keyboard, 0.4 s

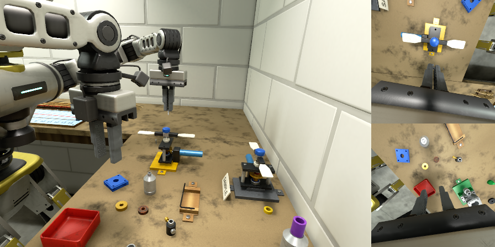R -141 188 356, 0 100 0, 89 0 -46, 29. L -52 181 679, 0 100 0, -98 0 21, 5. Base. Camera 1210, 1 33 94, 100 -3 0

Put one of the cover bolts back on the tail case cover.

L> d2 f31 s18 q20 x5
